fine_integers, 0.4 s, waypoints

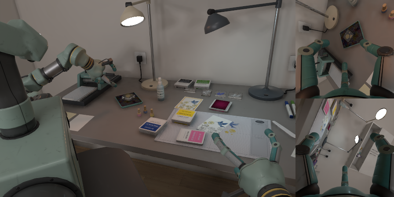R 499 -75 920, 34 94 -1, 2 1 100, 137, tips 0 -77 146, 66 38 147, -66 39 146. L 323 634 923, 61 37 -70, 15 -92 -36, 86, tips 0 51 147, 44 -26 146, -44 -26 146. Camera 128 -442 1309, 30 85 -43, 92 -37 -8
49919,-7519,92035,3821,20512,20295,13668,0,-7671,14642,6588,3815,14669,-6573,3853,14626,32349,63362,92294,-25805,-342,-9288,8641,0,5128,14682,4424,-2582,14649,-4412,-2578,14627

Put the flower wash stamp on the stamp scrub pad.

49920,-7509,92039,3821,20516,20289,13669,0,-7724,14686,6571,3850,14665,-6586,3849,14618,31735,62967,92607,-25841,-331,-9251,8658,0,5154,14683,4433,-2583,14642,-4423,-2574,14620
